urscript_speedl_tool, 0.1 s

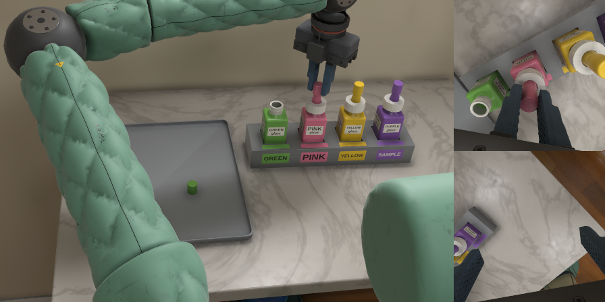R 549 547 972, 0 100 0, 90 0 -43, 110. L 208 660 999, 0 100 0, 82 0 -58, 19. Camera 829, 3 64 77, 100 -4 0

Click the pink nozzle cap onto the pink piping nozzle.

speedl(in_tool([0.000, 0.000, 0.000, 0.00, 0.00, 0.00]), a=5) # right
rq_move(0) # right
speedl(in_tool([-0.001, 0.002, 0.028, 0.00, 0.00, 0.00]), a=5) # left
rq_move(255) # left
